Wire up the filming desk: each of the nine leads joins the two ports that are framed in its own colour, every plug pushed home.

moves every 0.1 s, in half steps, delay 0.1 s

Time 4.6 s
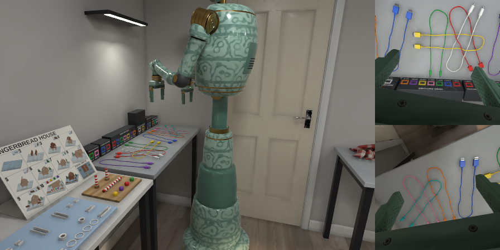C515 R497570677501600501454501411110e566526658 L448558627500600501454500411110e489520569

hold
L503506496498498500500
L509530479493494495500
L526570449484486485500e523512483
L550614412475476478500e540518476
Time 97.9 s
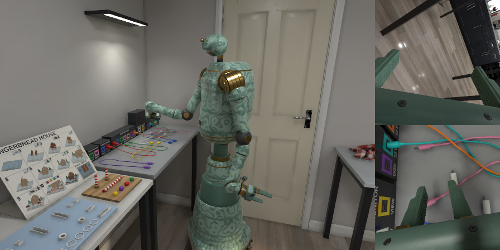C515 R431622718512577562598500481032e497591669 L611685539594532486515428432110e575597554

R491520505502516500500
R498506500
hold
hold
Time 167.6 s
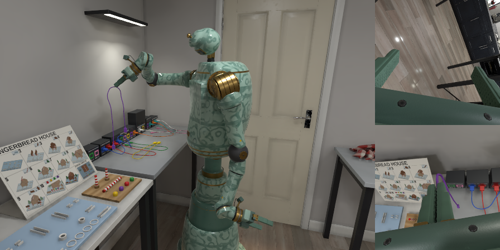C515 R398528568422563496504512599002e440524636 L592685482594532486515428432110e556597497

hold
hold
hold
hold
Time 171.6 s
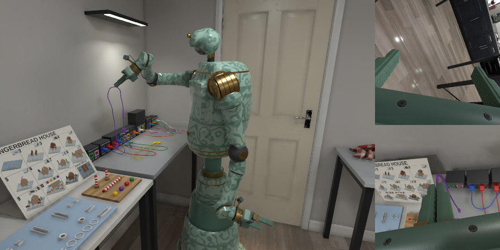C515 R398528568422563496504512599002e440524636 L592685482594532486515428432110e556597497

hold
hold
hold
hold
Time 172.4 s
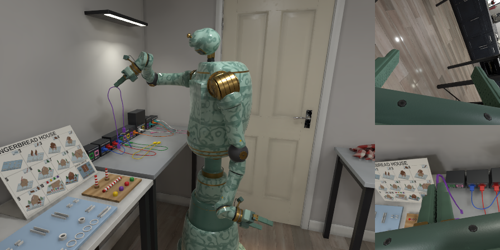C515 R398528568422563496504512599002e440524636 L592685482594532486515428432110e556597497

hold
hold
hold
hold
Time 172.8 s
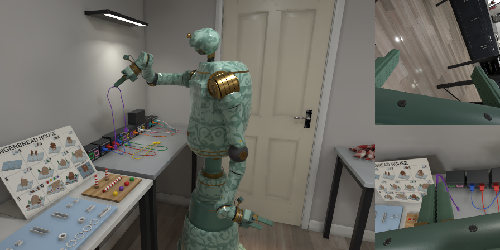C515 R398528568422563496504512599002e440524636 L592685482594532486515428432110e556597497

hold
hold
B500499500
B498496500
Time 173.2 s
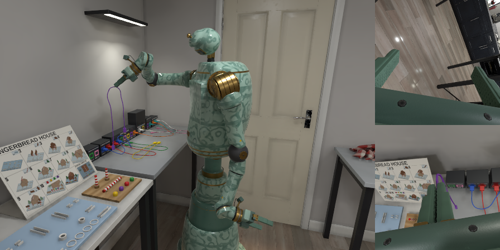C515 R398528568422563496504512599002e440524636 L592685482594532486515428432110e556597497

B494490500
B491484500
B488478499
B485473499
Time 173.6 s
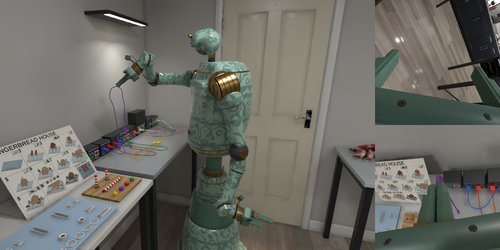C515 R400528573422563496504512599002e441524640 L594685488594532487515428432110e558597501

B483470499
B481467500
B480464499
B479462499
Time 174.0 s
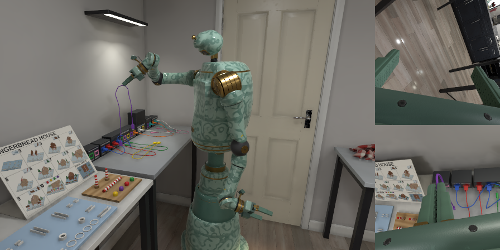C515 R405528589422563496504512599002e446524654 L599685502594532486515428432110e562597515

B479462499
B479462499
B480464499
B481466500
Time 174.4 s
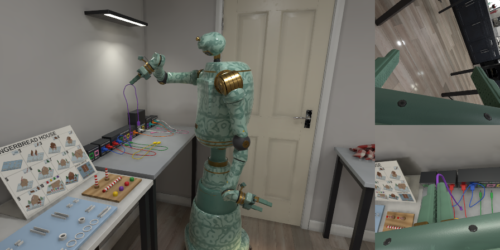C515 R411528608422563496505512599002e452524673 L605685521594532486515428432110e568597534

B483469500
B485474499
B488478499
B491483500
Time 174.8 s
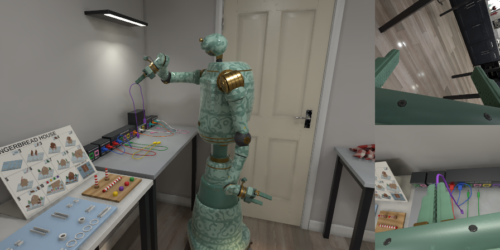C515 R415528622422563496505512599002e458524688 L610685535594532486515428432110e573597548

B494489500
hold
hold
hold
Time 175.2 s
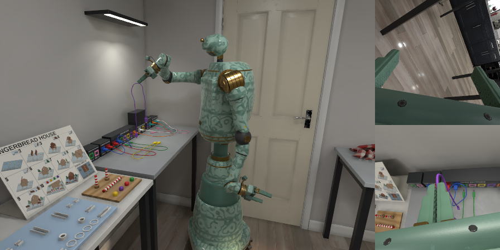C515 R417528627422563496505512599002e459524694 L611685539593532486515428432110e575597554

hold
hold
hold
hold
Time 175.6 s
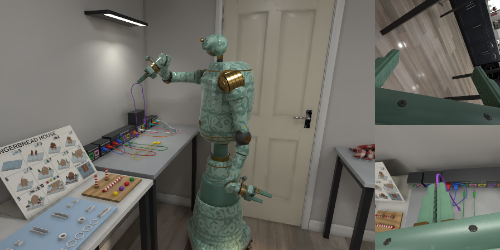C515 R417528626422563496505512599002e459524693 L611685539594532486515428432110e575597554

hold
hold
hold
hold
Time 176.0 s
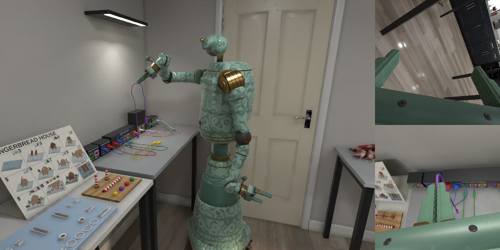C515 R417528626422563496505512599002e459524693 L611685538594532486515428432110e575597554

hold
hold
R492500527501494494500
R481500560502488486500
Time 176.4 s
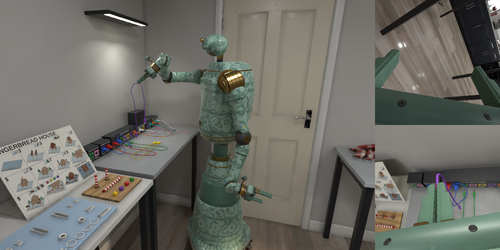C515 R417528626423563496504511599002e459524693 L611685538594532486515428432110e575597554

R476502589503484480500
R478502608503480478500
R485502615505480479500e547514576
R492502618508482477500e547506566
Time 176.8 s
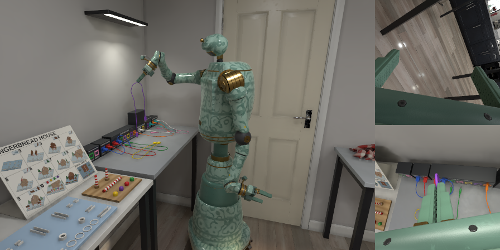C515 R412529647434574488493509599002e466528708 L611685539594532486515428432110e575597554

R502504620510484477500
R510504621510486477500
R518506620511488479500
R524504619511488479500
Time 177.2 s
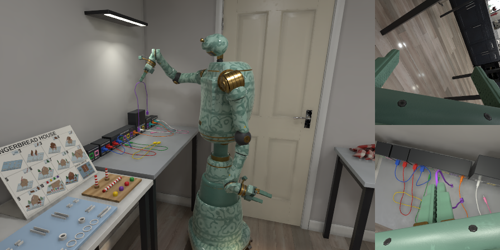C515 R413530673449585486482505598002e477528722 L611685539594532486514428432110e575597554

R531506618511488479500
R535506615511490481500
R537506605511492483500
R537504593510494485500
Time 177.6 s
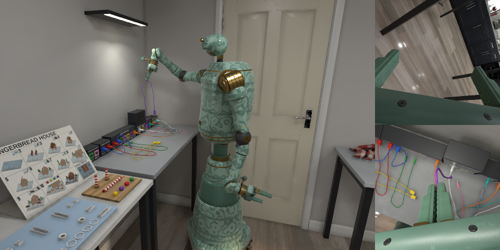C515 R419531699463592489474501597002e489524732 L611685539594532486515428432110e575597554

R534504580510496489500
R531504565507498491500
R523504550507498493500
R517502535505498495500
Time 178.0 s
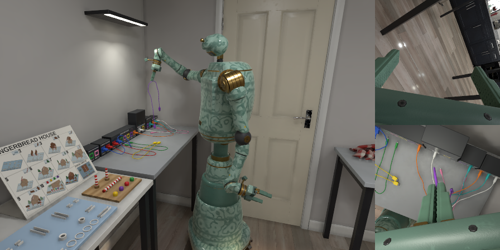C515 R427532716471595494471497596002e498522738 L611685539594532486515428432110e575597554

R509500518
R503500505
hold
hold
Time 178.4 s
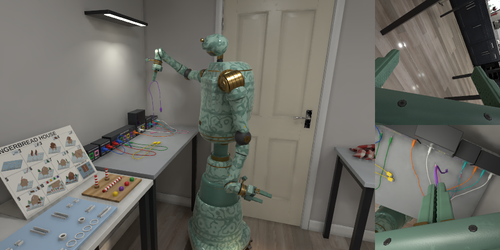C515 R428533719472596495470496595002e500521739 L611685539594532486515428432110e575597554

hold
hold
hold
R502518498
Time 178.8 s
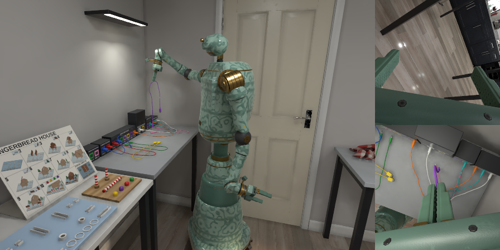C515 R428533719472596495470496595002e500521739 L611685539594532486515428432110e575597554

R503542496500500502500
R508562485497500504500
R514574472497500506500
R523572457497500508500
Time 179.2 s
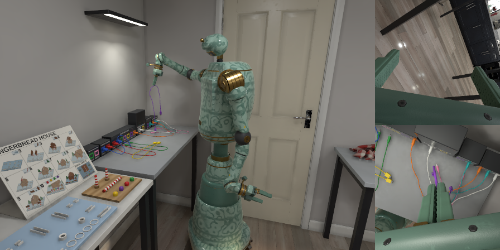C515 R429543717471595495470496595002e505522741 L611685539594532486515428432110e575597554

R529566444497500506500
R532556434495500505500
R531552430
R531550428497500504500
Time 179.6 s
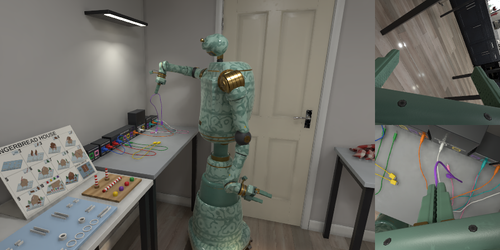C515 R435557704466594493471496596002e515518744 L611685539594532486515428432110e575597554

R528550425497500506500
R526550425495500505500
R525552427495500505500
R523554429497500504500
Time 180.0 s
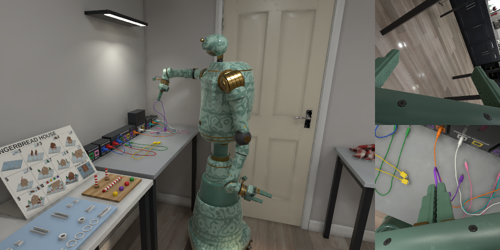C515 R441569688463592491471497596002e513520744 L611685539594532486515428432110e575597554

R521554428497500504500
R519554426497500506500
R519554428497500506500
R519554430497500506500
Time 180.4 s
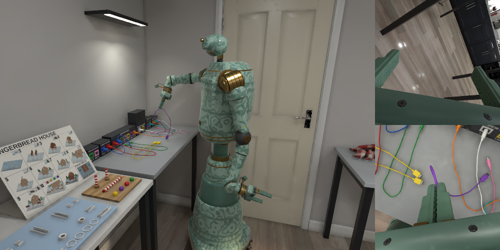C515 R445581672459591490471498596002e505529741 L611685539594532486515428432110e575597554

R519554430497502506500
R517556428499502506500
R517556428499500506500
R517556428497500506500
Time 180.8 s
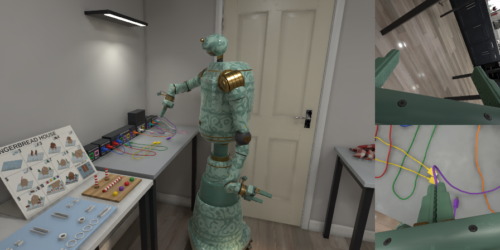C515 R449594656455589489472498596002e496545733 L611685539593532486515428432110e575597554

R517554430497500506500
R518556432497500506500
R519556430497500506500
R517556428497500506500
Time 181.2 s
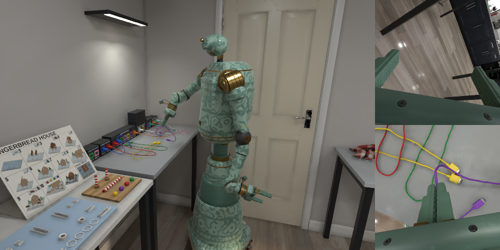C515 R453607641452587487472499596002e492562721 L611685539593532486515428432110e575597554

R517556430497500506500
R517558430497500506500
R516556432497500506500
R516556432497500504500
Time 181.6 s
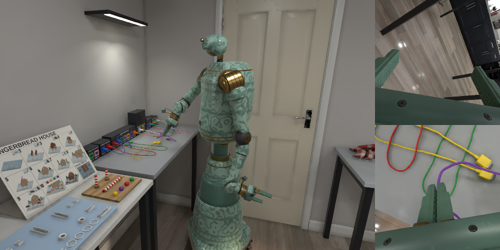C515 R456619625448584486473499596002e492575706 L611685539593532486515428432110e575597554

R516556432497500504500
R515550440499500504500
R511542451499500504500
R509532465498500502500
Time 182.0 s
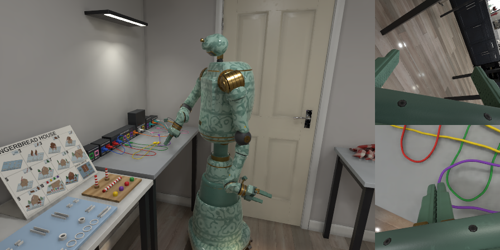C515 R459631611445582485473499596002e494584692 L611685538593532486515428432110e575597554

R508524475
R504512486
hold
hold
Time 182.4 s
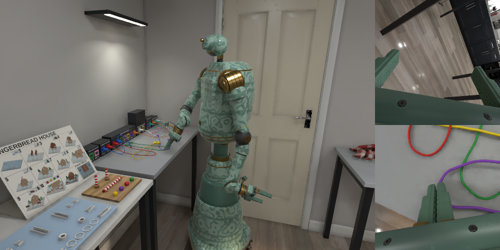C515 R460635607445582485473500596002e495587687 L611685538594532486515428432110e575597554

R500500502
R500500502500500500520
hold
hold
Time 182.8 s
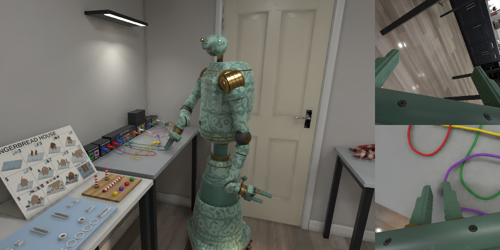C515 R460636607445582485473500596022e495587687 L611685538594532486515428432110e575597554

hold
hold
hold
hold
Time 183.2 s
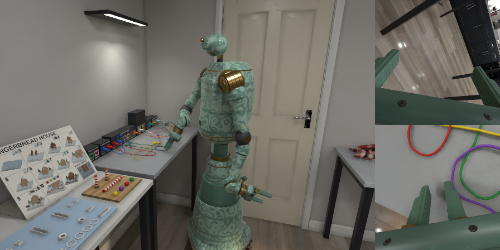C515 R460636607445582485473500596022e495587687 L611685538594532486515428432110e575597554

hold
hold
hold
hold
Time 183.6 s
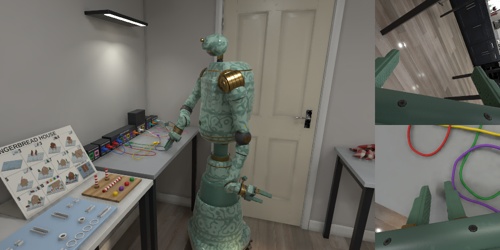C515 R460636607445582485473500596022e495587687 L611685538594532486515428432110e575597554

hold
R498470502500504500510
R495438505500510502500
R494422511500524502500
R495420521500540502500
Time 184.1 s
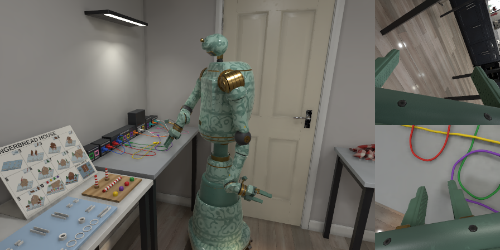C515 R460629607444582486476500597032e495587687 L611685538594532486515428432110e575597554

R491444545502550502500
R485470571501554504500
R485490589501554504500
R485500597502554502500e547516509
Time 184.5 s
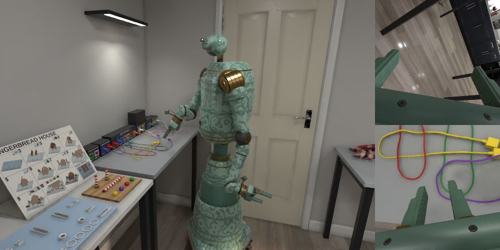C515 R458617617441581506510500599032e505593681 L611685538594532486515428432110e575597554

R493504598502556502500
R502504595503556505500
R512504593503554505500
R519504590504554503500
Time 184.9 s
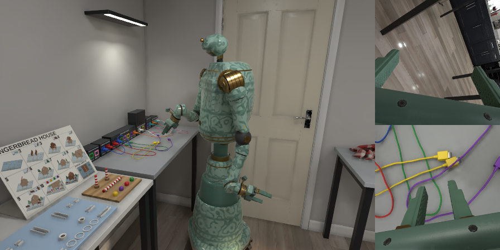C515 R456617638447580529549501587032e516596683 L611685538594532486515428432110e575597554

R525506587504556503500
R530508581504556503500e571512456
R529516565504556501500e564508437
R523524548504554501500e543504432
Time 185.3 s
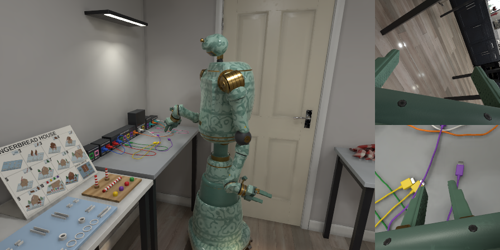C515 R461618656461578549579501561032e531599678 L611685538594532486515428432110e575597554

R512532526504542501500e518502448
R505534507504528501500
R502522500502514500500
hold
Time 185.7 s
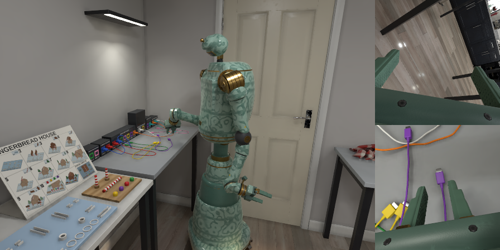C515 R464625663479577560594500533032e536599667 L611685538594532486515428432110e575597554

hold
R500500500500500500500
R499502504500500500494
R493516517500498500500
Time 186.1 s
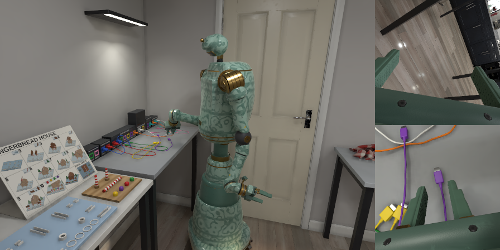C515 R465626663480577561595500532032e536599666 L611685539594532486515428432110e575597554

R491534531500496500500
R490544537500496500500
R491544535500496500500
R492538523
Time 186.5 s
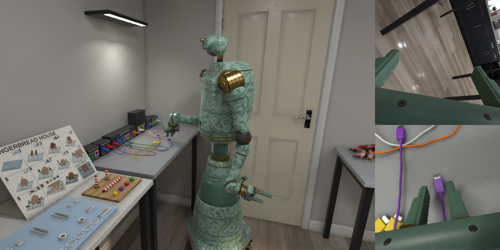C515 R463633670478576561594500534026e535599675 L611685539594532486515428432110e575597554

R497530510
R499522504
R500514500
R500506500
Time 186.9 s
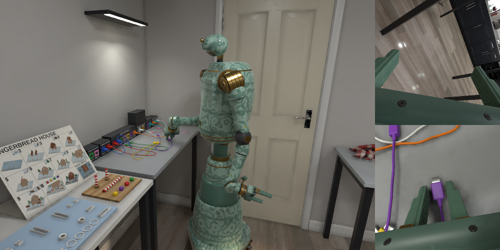C515 R462639672478576561594500534026e533599680 L611685538594532486515428432110e575597554

R500502500
hold
hold
R500502500500500500474
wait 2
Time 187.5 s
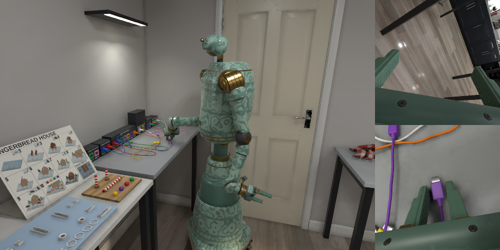C515 R462640672478576561594500534016e533599680 L611685538594532486515428432110e575597554

hold
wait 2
R503470509494498499500
R507436517488496498500
R519416533477490494500
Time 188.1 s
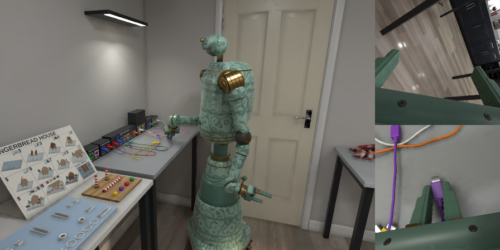C515 R462635673477578558593501536016e534598681 L611685538594532486514428432110e575597554

R529408547465482491500e544492527
R523414564461476488500
R508424582466472487500
R484446595477472488500
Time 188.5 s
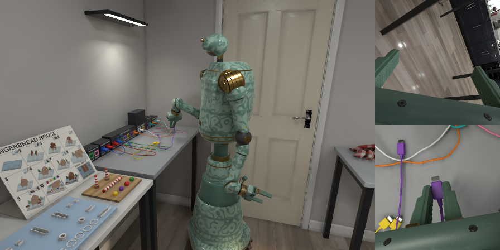C515 R467617685477592532587505549016e542597685 L611685539594532486515428432110e575597554

R458466601491472493500
R441482606503470496500
R432492605508472501500e467462598
R426500604513470508500e475460585
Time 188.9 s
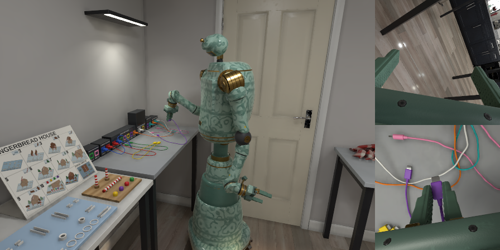C515 R457610707477595522575503566016e534594696 L611685539594532486515428432110e575597554

R420506599518468513500e487460573
R417516597523466522500e501462561
R413528592524462528500e511466548
R420554573522460530500e515476533
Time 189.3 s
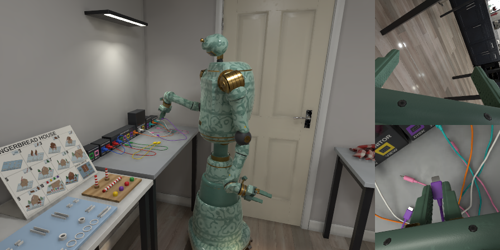C515 R439613728461588526556500583016e530586712 L611685538594532486514428432110e575597554

R432572550516460529500e509486520
R445572530511468522500
R453558515504480513500
R461536506501490506500
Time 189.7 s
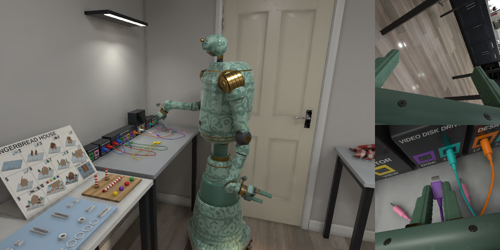C515 R424627738441578521533500594016e530582717 L611685539594532486515428432110e575597554

R469518505
R483506504
R496502501500498500500
hold
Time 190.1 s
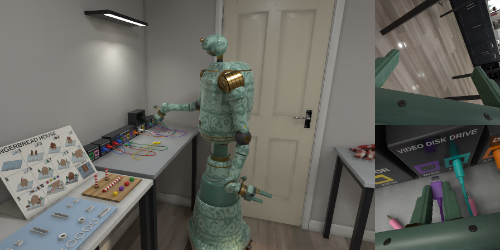C515 R419630739439577520531500595016e524581718 L611685539594532486515428432110e575597554

hold
hold
R500500498
R501500496
hold
